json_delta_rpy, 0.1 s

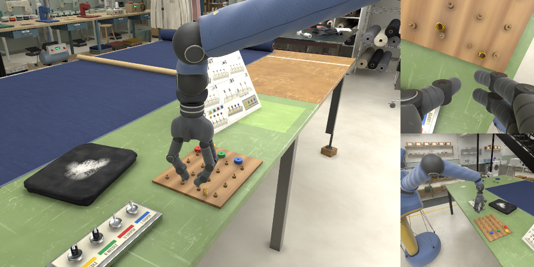R 637 -675 945, 0 1 -100, -100 -6 0, 17, tips 0 -20 177, 15 19 178, -15 19 178. Base. Camera 358 16 1422, 31 -85 -43, -94 -35 0

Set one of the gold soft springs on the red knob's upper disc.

{"arm": {"position": {"x": -6.0, "y": -9.4, "z": -9.3}, "rotation": {"roll": 0.0, "pitch": 0.0, "yaw": 0.9}}}
